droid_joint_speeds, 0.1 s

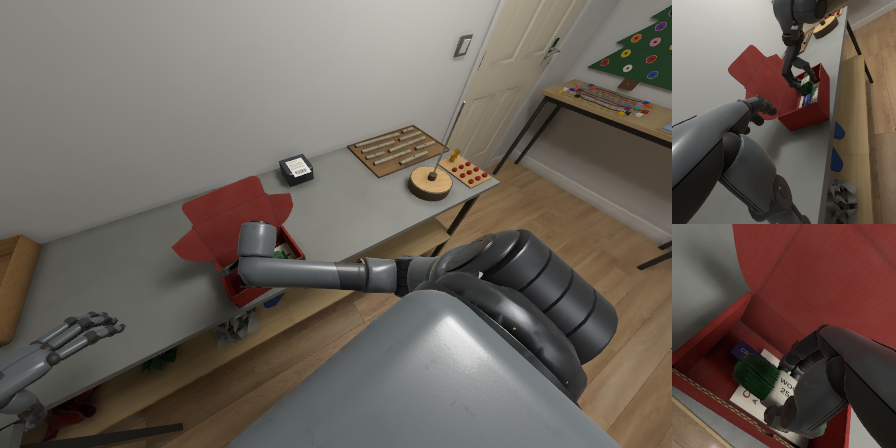R joints 17 23 -47 110 5 -85 54, 502 -56 872, -13 -1 -99, 99 1 -13, 33, tips 17 20 124, 26 69 125, 6 69 124, -15 70 120. L joints -11 38 18 126 84 -85 -47, 428 303 974, 9 -18 -98, -46 87 -20, 96, tips 17 37 107, 32 -130 106, 6 -131 107, -20 -130 104. Torso joints 720. Base. Head -37 52. Camera 111 -45 1468, 50 -37 -78, -60 -80 0

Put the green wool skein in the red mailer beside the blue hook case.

[-0.07, -0.03, -0.08, -0.37, -0.10, 0.39, 0.04, 0.81, 0.000, 0.000, 0.000, 0.000, 0.000, 0.000, 0.000, 0.000, 0.000, 0.000, 0.000, 0.000, 0.01, 0.00, -0.02, -0.01, -0.01, 0.00, 0.01, 0.00, 0.000, 0.000, 0.000, 0.000, 0.000, 0.000, 0.000, 0.000, 0.000, 0.000, 0.000, 0.000, 0.000, 0.000, 0.000, 0.00, 0.00, 0.00]
